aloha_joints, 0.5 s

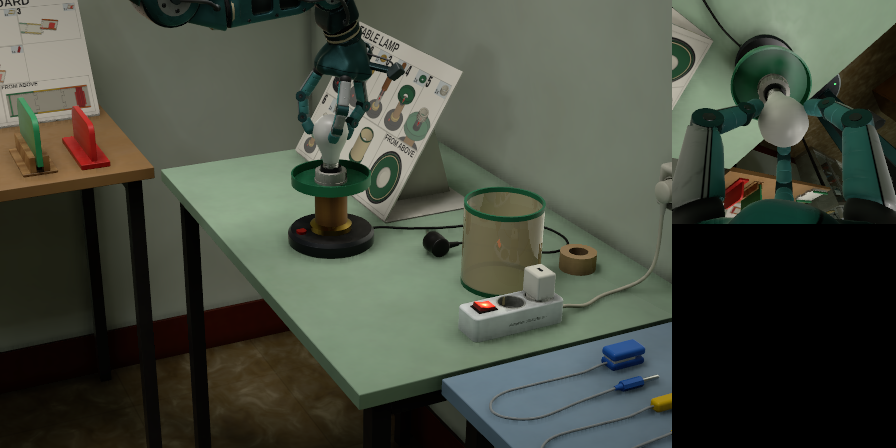R joints -1 46 48 6 -69 167, 624 15 1004, -24 -5 -97, -94 -23 25, 54, tips 0 -36 153, 30 18 152, -30 17 153. Torso joints 840. Base. Camera -141 -1592 1605, 40 83 -40, 90 -43 0
[-0.022, 0.799, 0.844, 0.102, -1.206, 2.912, 0.36, 0.000, -0.036, 0.153, 0.030, 0.018, 0.152, -0.030, 0.017, 0.153, 0.840, 0.000, 0.000, 0.000]

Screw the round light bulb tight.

[-0.021, 0.795, 0.863, 0.190, -1.242, 2.691, 0.42, 0.000, -0.040, 0.153, 0.035, 0.020, 0.153, -0.035, 0.020, 0.153, 0.840, 0.000, 0.000, 0.000]
